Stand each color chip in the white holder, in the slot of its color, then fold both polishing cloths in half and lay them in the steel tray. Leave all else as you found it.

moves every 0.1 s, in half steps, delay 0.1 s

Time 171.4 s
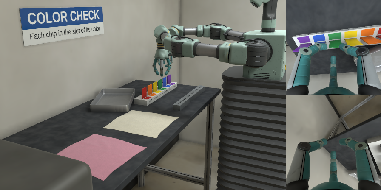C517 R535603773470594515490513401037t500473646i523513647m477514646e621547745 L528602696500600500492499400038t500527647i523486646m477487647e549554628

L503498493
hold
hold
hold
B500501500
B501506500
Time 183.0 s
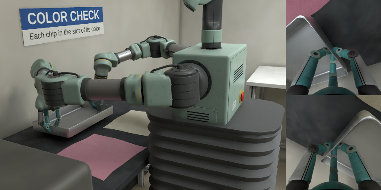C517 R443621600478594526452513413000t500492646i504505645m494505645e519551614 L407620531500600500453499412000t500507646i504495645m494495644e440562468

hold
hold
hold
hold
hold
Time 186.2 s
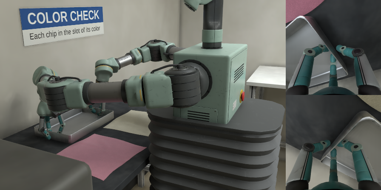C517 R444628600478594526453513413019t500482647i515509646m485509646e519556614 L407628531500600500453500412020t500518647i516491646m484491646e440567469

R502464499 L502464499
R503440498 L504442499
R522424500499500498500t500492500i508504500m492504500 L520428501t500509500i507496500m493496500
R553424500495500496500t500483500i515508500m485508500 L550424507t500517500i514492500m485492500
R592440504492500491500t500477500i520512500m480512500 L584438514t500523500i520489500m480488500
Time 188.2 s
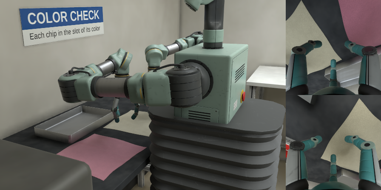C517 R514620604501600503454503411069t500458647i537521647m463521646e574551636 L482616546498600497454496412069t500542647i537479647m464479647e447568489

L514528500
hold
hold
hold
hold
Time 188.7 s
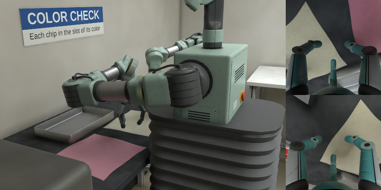C517 R515622604501600502454503411069t500458647i537521647m463521646e574551636 L485621546498600497453496412069t500542647i537479647m464479647e448571490

hold
hold
R498496497 L498498497
L497498495
hold
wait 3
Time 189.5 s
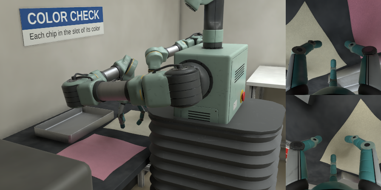C517 R514621604501600502454503411069t500458647i537521647m463521646e574551636 L484621546498600497453496412069t500542647i537479647m464479647e448571489

R502504499 L501504497
R502512499 L501512497
R502524503500502500500 L499526498
R502532506 L499534498e505532497
R503532508502502499500 L499534498e505532497
R501528504502502499500 L501528497500502500500e505528497
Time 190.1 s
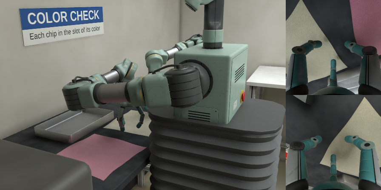C517 R514626605502600502453503412069t500458647i537521647m463521646e574554636 L484626546498600497453496412069t500542647i537479647m464479647e449575489

R500520500 L499520498
R501514497 L501516497
R501508497 L501510497
hold
hold
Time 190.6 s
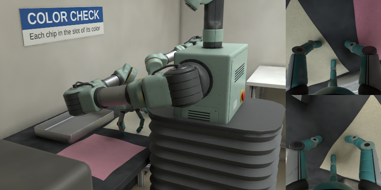C517 R514630605502600503453503412069t500458647i537521647m463521646e573555636 L484630546498600497453496412069t500542647i537479647m463479647e449578488

hold
R502500499 L501500497
R501502497t500501500i499500500m501500500 L501502497t500499500i499501500m501500500
Rt500504499i494497499m505497499 L502502499t500495499i495503499m505503499
Rt500501500i499500500m501500500 Lt500499500i499500500m501500500
Rt500503499i495497499m505497499 Lt500496499i495503499m505503499
Rt500499501i500500501m501500501 Lt500501500i499500500m500499500
R501500497t500501500i498499500m502499500 Lt500499500i498501500m502501500
Rt500504499i493497499m506497499 L502502499t500496499i494503499m506503499
R502502496t500502500i498499500m502499500 Lt500499500i499500500m501500500
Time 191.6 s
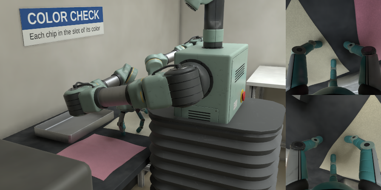C517 R514630605502600503453503412065t500460646i536520646m465520646e573555636 L484630546498600497453496412064t500539646i536480646m465480646e449578488

Rt500504499i494497499m506497499 Lt500496500i494503500m506503500
R502500496t500498501i500501501m500500501 Lt500502501i498500501m500499501
hold
Rt500500501i498500500m502500500 Lt500499500m502500500
R501502497t500505499i494497499m506497499 L500502500t500495499i494503499m506503499
R499502496t500501500i499500500m502500500 Lt500499500i499500500m501500500
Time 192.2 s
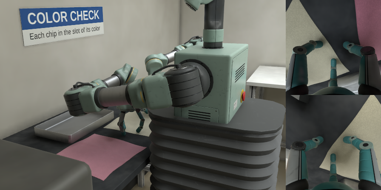C517 R514630605502600503453503412060t500462647i533519646m466519646e573555636 L484630547498600497453497412061t500537646i535481646m467482646e449578488

Rt500504499i494497499m506497499 Lt500497499i494502499m506502499
Rt500500501i499500501m503500501 L502502499t500501501i497500501m501500501
Rt500502500i497499500m504499500 Lt500498500i496500500m503501500
Ri498500501m503500501 Lt500495500i492503499m507503499
R502502496t500502500i497500500m504499500 L500502500t500499500i495501500m502500500
R501502494t500505498i492497498m508497498 Lt500498499i495501499m504502499
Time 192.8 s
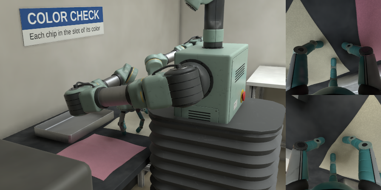C517 R514630604501600503453503412056t500466646i532517646m467517647e573555636 L484630547498600497453497412052t500532646i533483646m471484646e449578489

Rt500501500i498500500m503500500 L500502500t500502501i496500501m499499501
Rt500503500i494498499m507498499 Li495500501
Rt500497501i500501501m502501501 Lt500502501
Rt500500501i499501501m503500501 Lt500499500i495501500m501500501
Rt500502500i497499500m504499500 Lt500496499i495501499m503501499
Rt500502500i498500500m503500500 L500504500t500493498i491504498m508504498
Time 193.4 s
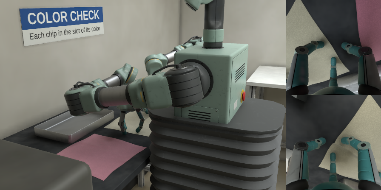C517 R514630604501600503453503412050t500468647i528515646m470516647e572555636 L484630547499600497453497412052t500533647i532483647m471484647e450578489

R502502496t500502499i497499499m504499499 Lt500498499i496500499m503501499
R501502494t500505499i492497498m509497498 L501504502t500497499i492503498m505503499
Rt500501500i499500500m502501500 L500502500t500500501i497500500m500500501
Rt500503500i496498500m506498499 L500502500t500497500i492502499m504502499
Rt500497501i502501502m502501501 Lt500494498i488504497m508504497
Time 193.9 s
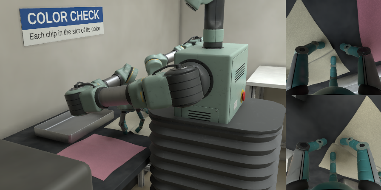C517 R513630604501600503453503412043t500472646i525514645m472514646e572556636 L485630547499600497453496412043t500528646i531485646m477487645e450578489

Rt500499501i500500501m503500501 Lt500499500i497499500m501500500
Rt500501500i498499500m503500500 Lt500497499i495502499m504502499
R502502496t500507498i494497498m508497498 L502500499t500504502i502498502m496497503
Rt500501500i500501500m502501500 Lt500499500i498501500m501500500
R502502496t500502499i496498499m506499499 L503500501t500502502i500499502m496498502
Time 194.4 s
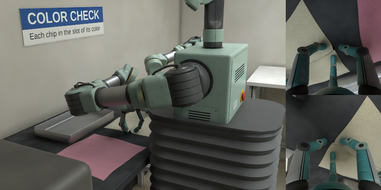C517 R513630604501600503453503412037t500475645i523513646m474513646e572556636 L484630548498600497453496412035t500525646i525486645m481489645e450578490

Rt500498501i501501501m502500501 Lt500501501i498500502
Rt500501500i499499500m503500500 Lt500499500i499500501m501500501
Rt500504499i494497498m507498498 Lt500501500i499499501m497497501
R502502496t500499500i501501500m501501500 L500502500t500499500m499499501
R501502494t500502499i497498499m505499499 Lt500496499i495501499m503501499
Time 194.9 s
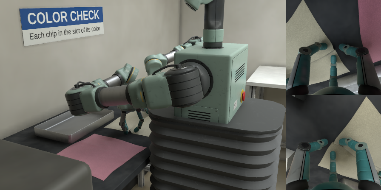C517 R513630604501600503453503412034t500477645i521512645m476512646e572556636 L485630548498600497453496412035t500526646i524488646m480489645e450578490

Rt500498501i501501501m501501501 Lt500499500i498500501m499499501
Rt500501500i500500501m502500500 Lt500498500i497500500m502500500
R502500496t500504499i495498499m506498498 L500502500t500502501i497499501m498498502
Rt500508498i491496497m510496497
Rt500507498i491496497m510496497 Li496498501m497497501
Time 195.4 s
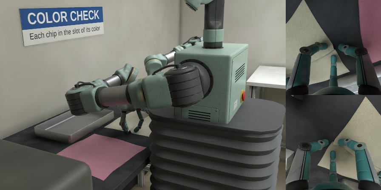C517 R514631603502600503453503412026t500480645i518510644m481510644e571556636 L485630548498600497453496412033t500525647i524489646m480490646e450578490

Rt500497502i502502502m497502502 Lm497496501
Rt500493502i507504503m494504503
Rt500495502i506504503m496503503 Lt500498499i496499499m502499500
Ri506503503m497502503 Lt500494498i493502498m506503498
R499500496t500502500i502501502m499501502 L500504500t500498499i497500499m501500500
